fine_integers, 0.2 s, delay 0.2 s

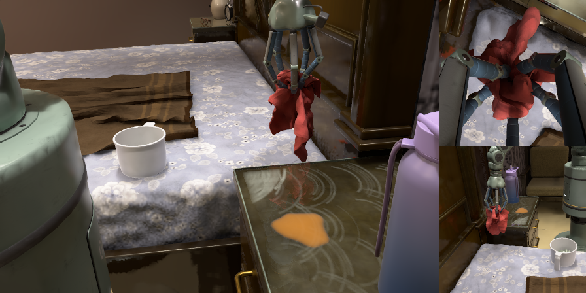R 627 314 223, 11 6 -99, -66 75 -3, 13, tips 0 -11 190, 13 -4 191, 9 12 190, -7 9 190, -16 -5 190. Camera 133 -407 491, 35 83 -43, 91 -41 -4
62739,31442,22318,-10741,28215,261,1255,0,-1081,19004,1270,-412,19053,878,1209,19039,-686,944,19017,-1621,-527,19003

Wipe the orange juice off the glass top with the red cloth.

62733,31442,22346,-10716,28233,256,5437,0,2523,16946,-3708,1148,15829,-2112,-2902,15853,2328,-3238,15808,3071,971,16118
